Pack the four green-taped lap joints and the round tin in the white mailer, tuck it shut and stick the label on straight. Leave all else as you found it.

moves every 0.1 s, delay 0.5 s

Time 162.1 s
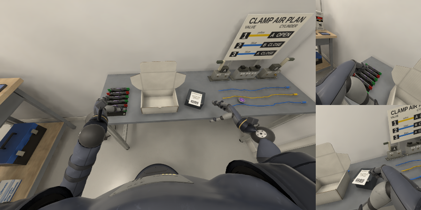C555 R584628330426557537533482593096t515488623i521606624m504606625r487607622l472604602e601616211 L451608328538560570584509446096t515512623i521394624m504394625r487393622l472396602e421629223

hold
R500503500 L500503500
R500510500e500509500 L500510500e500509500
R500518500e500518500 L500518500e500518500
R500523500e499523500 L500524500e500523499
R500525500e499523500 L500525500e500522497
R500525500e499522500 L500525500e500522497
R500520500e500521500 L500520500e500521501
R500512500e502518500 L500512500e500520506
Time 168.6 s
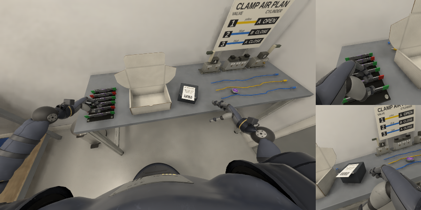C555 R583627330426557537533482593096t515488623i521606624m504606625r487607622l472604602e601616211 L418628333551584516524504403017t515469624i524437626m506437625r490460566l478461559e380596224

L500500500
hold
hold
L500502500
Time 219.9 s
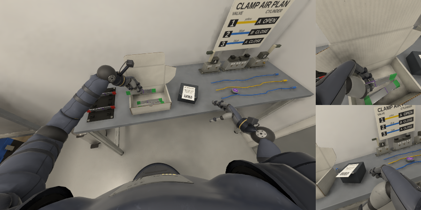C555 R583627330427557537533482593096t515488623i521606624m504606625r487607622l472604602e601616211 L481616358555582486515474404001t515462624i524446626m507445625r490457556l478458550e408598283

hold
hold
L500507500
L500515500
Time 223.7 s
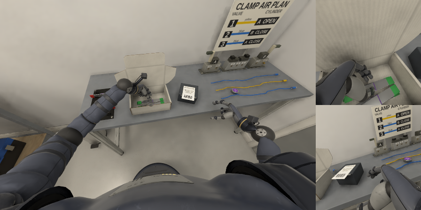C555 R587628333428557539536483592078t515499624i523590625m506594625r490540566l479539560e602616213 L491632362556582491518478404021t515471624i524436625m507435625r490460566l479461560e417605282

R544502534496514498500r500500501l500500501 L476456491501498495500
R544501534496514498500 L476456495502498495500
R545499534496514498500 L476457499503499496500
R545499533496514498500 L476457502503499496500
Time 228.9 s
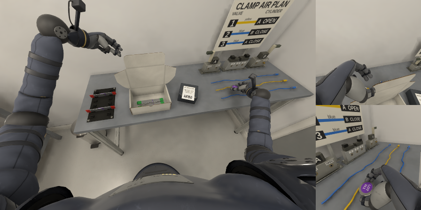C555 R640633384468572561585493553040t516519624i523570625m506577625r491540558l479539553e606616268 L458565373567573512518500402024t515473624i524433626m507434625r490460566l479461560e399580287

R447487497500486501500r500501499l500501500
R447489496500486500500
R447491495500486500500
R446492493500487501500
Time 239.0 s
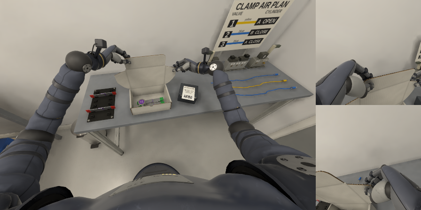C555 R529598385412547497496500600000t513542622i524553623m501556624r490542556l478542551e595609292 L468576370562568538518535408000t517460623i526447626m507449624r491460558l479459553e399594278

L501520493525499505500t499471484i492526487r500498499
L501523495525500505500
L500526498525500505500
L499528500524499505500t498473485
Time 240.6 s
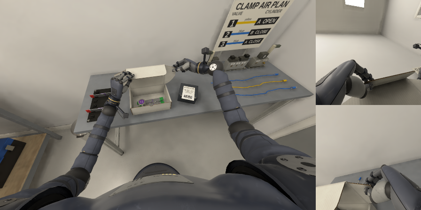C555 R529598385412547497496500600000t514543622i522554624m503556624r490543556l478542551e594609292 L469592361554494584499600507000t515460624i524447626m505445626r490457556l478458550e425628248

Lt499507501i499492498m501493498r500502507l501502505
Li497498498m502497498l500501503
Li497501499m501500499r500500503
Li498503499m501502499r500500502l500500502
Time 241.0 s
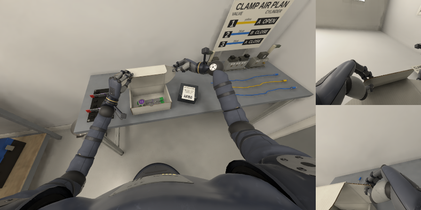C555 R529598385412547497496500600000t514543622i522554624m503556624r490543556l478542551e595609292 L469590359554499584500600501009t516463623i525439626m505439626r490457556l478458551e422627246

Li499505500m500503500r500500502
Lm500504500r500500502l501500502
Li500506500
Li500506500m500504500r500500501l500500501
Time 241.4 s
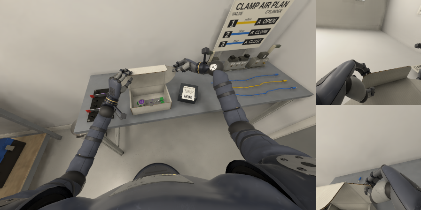C555 R529598385412547497496500600000t514543622i522554624m503556624r490543556l478542551e595609292 L468591359554500584500600500029t515472624i524428625m507429624r490460563l478461556e422627245

Li500506500l500500501
Lm500503500
hold
Li500504499m499502500
L500501501499499500500
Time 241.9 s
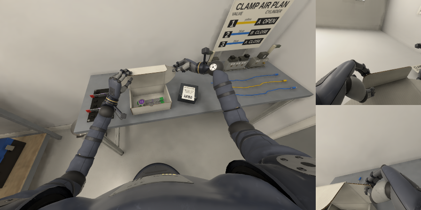C555 R529598385412547497496500600000t514543622i522554624m503556624r490543556l478542551e595609292 L468591359554500584500600501026t515472624i523430625m507431625r490459566l479461558e422627246

L497499499497499499500i501504499
L493497495494500499500
L487493490489500498500i500503500
L482490485485500497500m500501500
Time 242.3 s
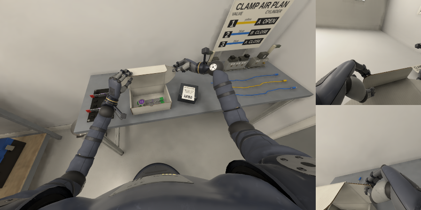C555 R529598385412547497496500600000t514543622i522554624m503556624r490543556l478542551e595609292 L468591359554500584500600501024t515472624i523433625m507434625r490460566l479461559e422627245

Rt505528485i499487494m501483490 L483493483481499496500
L487500484479497494500i499502499m500499500
Ri498486493m500484491 L492508488478496492500i500498500
Rm498487493 L495514492477495491500i500497500
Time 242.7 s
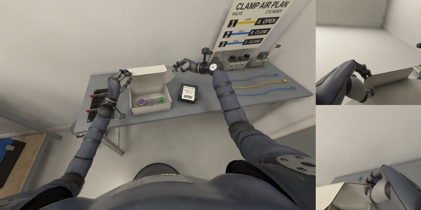C555 R529598385412547497496500600000t514543622i522554624m503556624r490543556l478542551e594609292 L467590358554503584501600496023t515472624i524435625m506434625r490460566l479461559e420627244

L493512498476495490500
L488506504476497488500
L481498511476499487500e472482517
L475492516476500486500e463472525
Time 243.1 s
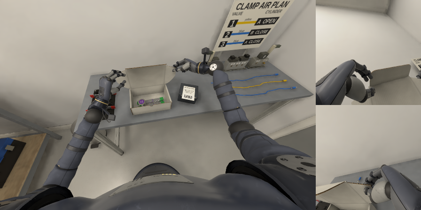C555 R529599385412547497496500600000t515543622i523554624m507555623r490543556l478542551e595609292 L460589352553522582508595470021t515472624i523437625m506435625r490460566l479461559e410623234

L472488519477500485500e460465528
L472488520477500485500e463461527
Rt506528485 L473492520477502486500e468459525
L475498521477504485500
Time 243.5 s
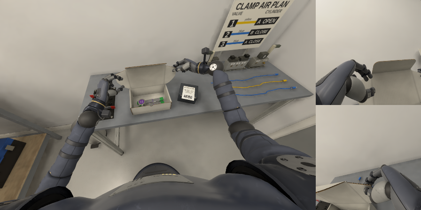C555 R529599385412547497496500600000t515543622i523554624m509555624r490543556l478542551e595609292 L457594350553541574524577441023t515472624i524434625m506434625r490460566l479461559e407622232

L479508522479506485500
L484515522481508486500
L490515518486507489500
L494511512491505492500
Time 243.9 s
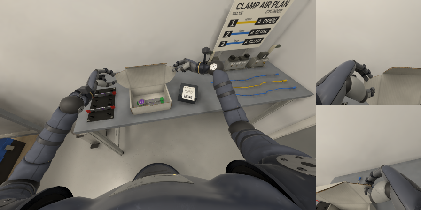C555 R529598385412547497496500600000t515543622i523554624m509555624r490543556l478542551e595609292 L446590357564551558537546419023t515472624i524434625m506434625r490460566l479461559e391608243

L498506505
hold
L500500499500500500500
hold
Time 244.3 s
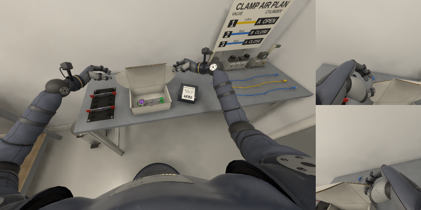C555 R529599385412547497496500600000t515543622i523554624m509555624r490543556l478542551e595609292 L438593365579550536536510407023t515472624i524434625m506434625r490460566l479461559e383595252

hold
Rt507528485m496486492 L502500500
L505501500500499500500
Rm499485491 L509502500500498500500
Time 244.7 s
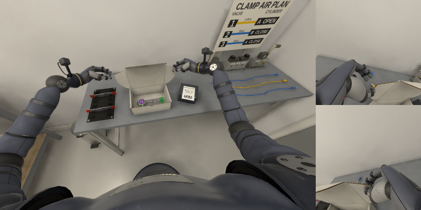C555 R529599385412547497496500600000t515543622i523554624m509555624r490543556l478542551e595609292 L436596368584547528532500405023t515472624i524434625m506434625r490460566l479461559e384594256

Ri498487494m503484491 L513503500500498500500t500496500i500503500m500504500
L516503500500498500500t500495500i500504500m500505500
L515503501500498500500i500504500
R500500500500501500500 L513503501t500497499i500501500
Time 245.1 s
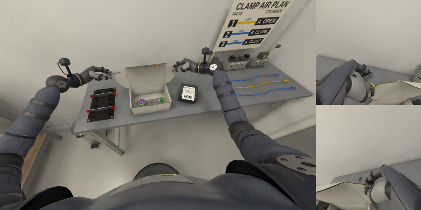C555 R529598385412547497496500600000t515543622i523554624m506555624r490543556l478542551e595609292 L437596368584547528532500405023t515472624i524434625m506434625r490460566l479461559e384594256

R500500500 L512503502t501490497i499504499m500504498r500500498l500500498
R501500500500501500500 L509502502t500498500i500501500m500501500r500500499l501500500
L506501502t501494499i500503499m500503499r500500499l500500499
Lt501486495i499508498m500508497r500500497l500500498
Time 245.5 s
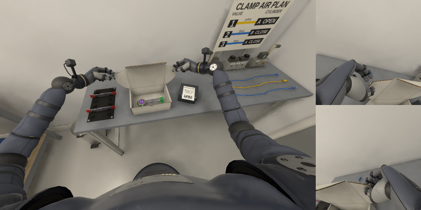C555 R529598385412547497496500600000t515542622i523554624m504555623r490543556l478542551e595609292 L441597368583547531535500406017t515469624i524437625m506437625r490460566l479461559e386596256

Lt503473487i498514495m499514493
Lt504473485i498514494m499515492r500500497l501499498
R500500500500501500500 L500500499500499500500t504474486r500500497l501499498
R500500498500504500500 L501500497500496500500i498513494m500515492l501499498
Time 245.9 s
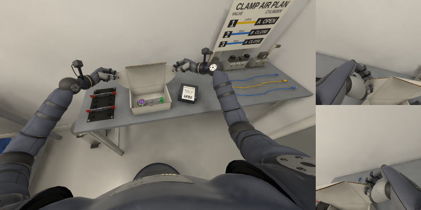C555 R529599385412547498497500600000t516542622i523554624m505555623r490543556l478542551e595609292 L446598369583547531535500407007t516462623i523440625m506441624r490460565l479461558e388598258

R501500495500507500500 L502500495500493500500r500500497l500500498
R500500491500512500500 L504500491500488500500t503474486l500500498
R499501488499516500500 L506500488500483500500r500499497l500500498
R498501485499519500500 L509499487500480500500
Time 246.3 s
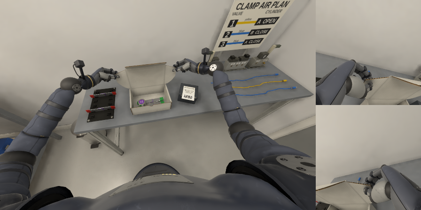C555 R529599385412547498497500600000t516542622i523554624m505555624r490543556l478542551e595609291 L447599369583547531535500406000t516457621i523445624m506444623r490460562l479460556e389599259

R496501485500521500500 L510499488500479500500
R493501485500522500500 L512500489500478500500m495516492r499499499l500499499
R490501485500522500500 L514500489500477500500e542529504
R489501486500522501500 L516500490500477499500e546526507
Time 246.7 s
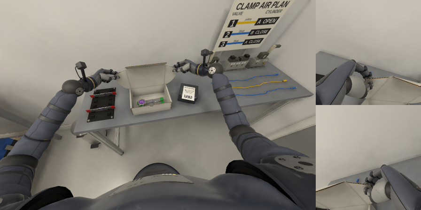C555 R529599384412547507508500600000t516543622i523554624m505555624r490543556l478542551e596611288 L448599368579547540545500411000t517456621i524445623m510444623r490460559l479460553e391602256

R488501487500522501500t506527485i497485493 L518500492501477499500t504475486r500499499e549522510
R486501488500521501500e461513490 L519501494501478499500m495517490
R485501489500520501500e474506495 L519501495501480499500
R485502490500519502500e480503498 L519501496502482499500e536506513
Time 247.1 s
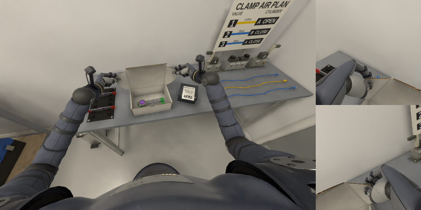C555 R529599379418547533537499593000t515543622i523554624m505555624r490543556l478542551e590620279 L450599364563547562570501428000t517456621i524445623m510443624r490459557l479459552e403615253

R486503490501517502500e482502500 L519502496502483499500e524500515
R486504490501514502500e486502500 L517504496502486500500m496515492r500499500e514498515
R486506490502512502500t505527485i499485493m500486492e490501500 L516505495502489500500e510497512
R488508490502510502500e494501498 L514508493503492499500e509500504
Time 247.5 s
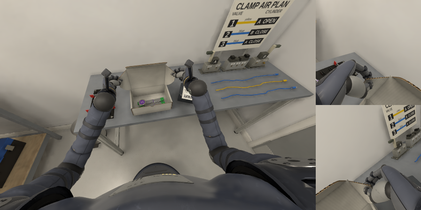C555 R526598375433546558565499576000t515543622i522555624m505555623r490543556l478542551e574627273 L454598360539546580590500456000t517456621i524444624m509444624r490458556l478459551e422624256

R490509489502507501500e497502495 L512510492503494499500i496514494m504512494
R492511488502504501500t503529484i496484492m503486491e504502495 L510514490502496499500
R494513487502503502500e513501496 L508516488502498499500
R497516486502501502500e519500494 L507520486502499500500t502474486m501514493
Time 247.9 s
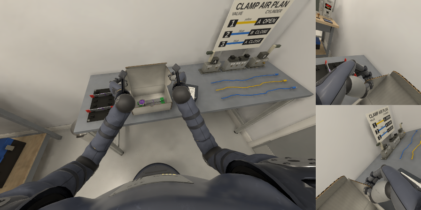C555 R522599371448543574582500557000t516543622i522555624m505554623r490543556l478542551e567628272 L460599358518543589598500480000t517456622i524444624m506445623r490457556l478459551e432625262

R498518485502500501500i492483492m501488493e518501487 L505523485502500500500
R499521485501499501500e515503482 L504526486
R499522486t500523489i492486494m501491496 L502526487t497473485m495515491
R499521489500498500500t499509497i496495498m501498499 L501523491
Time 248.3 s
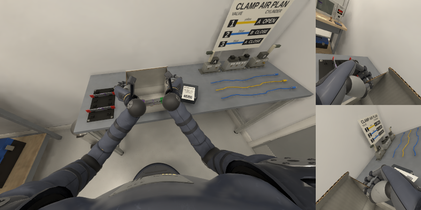C555 R520601366457539582588499547000t518542623i526555624m502553622r490543556l478542551e566629270 L464601355508538592600500491000t518457622i523444624m504445623r490457556l478459551e436626261

R500518492t500499500i501501500m500501500 L500518496
R501512495t501499499i502503500m499503499
R500506498t501498499i502504500m499503499
R500503500t500497500i501504500m499504500 L500504501499501500500
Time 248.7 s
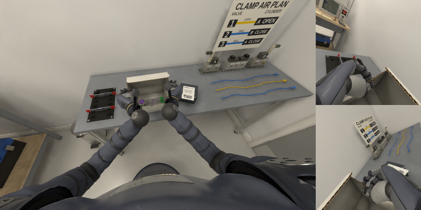C555 R521608360459534585590500544000t519540623i529553623m504552622r490543556l478542551e573630265 L465608348507533594600501493000t521457622i523444624m510444624r490457556l478459551e434629254

Rt500496500i500503500m500503501r500500501
Rt498496501i498503501m501503502r500499502l500500502
Rt497496501i497502501m502503502r500498506l501498505
R500500499t497497501i497502502m502503502r500499504l501497504
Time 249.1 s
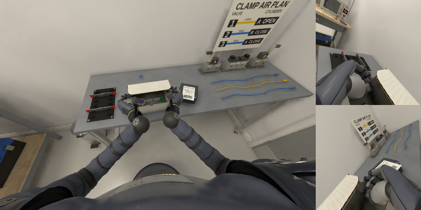C555 R522614355457533584589500545002t519538623i529555623m504554623r490543556l478542551e577631259 L465614345507533594600500492000t518457622i522444624m506445624r490457556l478459551e433630249

R501500494i497502501m501503501r500497504l501498504 Lt499473485
R502499489500500499500t499503501i497497501m501498501r500499505l500499505
R506494486501498496500t499504500i498495500m500496500l500500504 L501504501
R510487487503496492500t499505500i499494500m500495500e522495497
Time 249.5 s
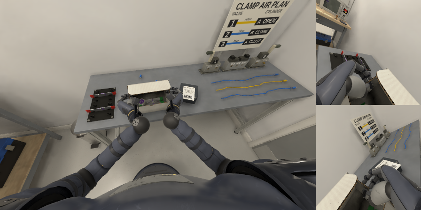C555 R522615355457534584589500545010t518535623i529560624m504558623r490543557l478542552e577631258 L465614345507533594600500492000t518457622i522445624m506445624r490457556l478459551e433630248

R514477497505493486500t500505500i500494500m500495500e531490509
R516467509508490481500t500505500i500495500m500495500e537484520 Lt498474485
R515461516509488478500t500505500i500494500m500495500e539478526
R509461517509487477500t500502500i500498500m500499500e537474529
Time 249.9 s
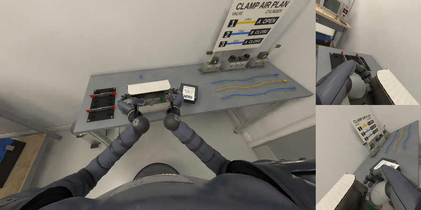C555 R522615353457534584589500545014t516532624i525562626m506561625r490540563l479539558e578631256 L465614345507533594600500492000t518457622i522445624m505445624r490457556l478459551e433630248

R497463518509486477500t501510497i498493498m500495498r500500499l501500499e528475533
R484466517509485478500t502523490i497488494m499489494r500500497l501500497e517477535
R471473510508484479500t503527487i497488494m499487493e508480532
R463482500508484480500t503516494i498494497m500493497r500500497l501500497e502484527
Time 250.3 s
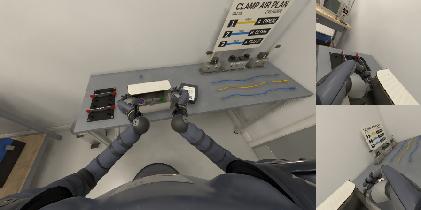C555 R528605351456536582582479553001t515539625i524554626m506554625r490540566l478539560e590627260 L465614345507533594600500492000t518457622i522445624m505445624r490457556l478459551e433630249

R458493487507483481500t502506499i499501500m501498500r500500497l501500497e500489519 Lt497473486i499513495m500514492
R457502477507482481500t501500500i500503501m501501501r500500497e500492513
R458507472506482482500t501501499r500501498l500501498e499494510
R461510472506484484500r500501500l499501500e497496509 Lt497472485i497510496m496513493
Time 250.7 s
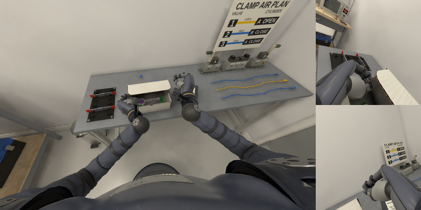C555 R527589358452541578558448562000t514543624i523548625m506550624r490540564l479539559e602616273 L465614345507533594600500492000t517458622i522445624m505445624r490457556l478459551e433630248

R469512476505487488500m500499499e497498506
R477515482503490491500t501503499i500498499m500498499l500500501
R487518488501494495500
R495518494501497498500 Lt498478489i499509496m496511494
